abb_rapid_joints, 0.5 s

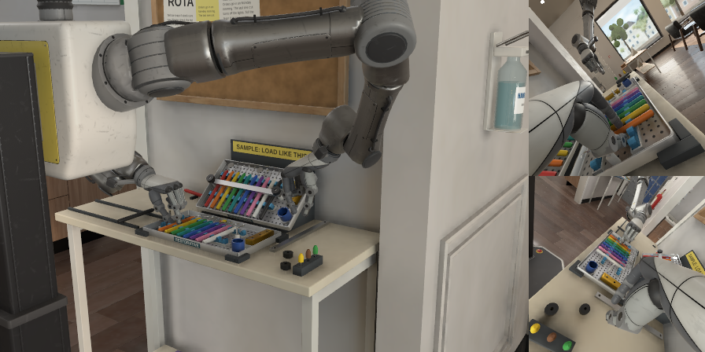R joints 83 78 -123 108 -29 29 79, 474 -271 116, 0 0 -100, 0 100 0, 6, tips 16 33 134, 18 62 135, 7 48 68, -11 46 60. L joints 40 61 -88 107 -17 18 57, 433 98 27, 4 -44 -90, -5 90 -44, 4, tips 16 -35 133, 18 -61 136, 7 -48 68, -11 -46 61. Torso joints 823. Camera -645 -1021 545, 77 59 -25, 60 -80 -1
T_ROB_R: MoveAbsJ [82.6,78.5,-123.1,108.0,-29.0,29.1,78.8], vmax, fine, tool0;
T_ROB_R: g_MoveTo 5.6;
T_ROB_R: Set_thumb [15.8,33.4,133.8];
T_ROB_R: Set_index [17.8,62.0,134.6];
T_ROB_R: Set_middle [7.0,48.3,68.1];
T_ROB_R: Set_ring [-10.8,46.4,59.9];
T_ROB_L: MoveAbsJ [40.1,61.4,-88.4,107.3,-16.6,18.0,57.1], vmax, fine, tool0;
T_ROB_L: g_MoveTo 3.9;
T_ROB_L: Set_thumb [16.0,-34.7,133.4];
T_ROB_L: Set_index [17.7,-61.2,136.1];
T_ROB_L: Set_middle [7.3,-48.4,67.8];
T_ROB_L: Set_ring [-10.7,-46.1,60.6];
Set_torso [822.8];

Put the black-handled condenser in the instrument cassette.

T_ROB_R: MoveAbsJ [82.2,72.8,-121.3,112.1,-28.1,22.0,82.9], vmax, fine, tool0;
T_ROB_R: g_MoveTo 8.0;
T_ROB_R: Set_thumb [16.0,33.4,133.9];
T_ROB_R: Set_index [16.8,68.0,135.6];
T_ROB_R: Set_middle [7.1,47.3,80.1];
T_ROB_R: Set_ring [-10.8,43.4,70.9];
T_ROB_L: MoveAbsJ [44.9,68.2,-87.7,116.2,-15.3,12.6,63.6], vmax, fine, tool0;
T_ROB_L: g_MoveTo 5.0;
T_ROB_L: Set_thumb [15.9,-32.8,134.4];
T_ROB_L: Set_index [17.9,-59.4,135.4];
T_ROB_L: Set_middle [7.3,-48.4,67.7];
T_ROB_L: Set_ring [-10.7,-45.8,60.6];
